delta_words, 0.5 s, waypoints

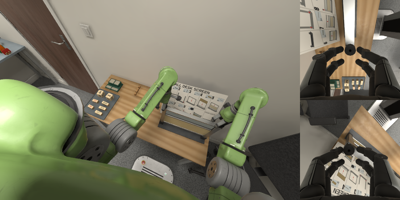R 397 620 240, 0 100 0, -96 0 -29, 32, tips 19 -24 147, 18 24 147, -18 23 146, -18 -23 146. L 77 620 353, 0 100 0, -41 1 -91, 32, tips 19 24 147, 18 -24 147, -18 -23 146, -18 23 147. Base. Camera 1658, 0 85 53, 100 0 0

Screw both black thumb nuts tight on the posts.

R left 13 down 1 near 14 ccw 64 close 7t500504500i500495500m500497501r500503501 L right 2 down 1 near 19 ccw 64 close 7t500496500i500505500m500503501r500496500 B500500500
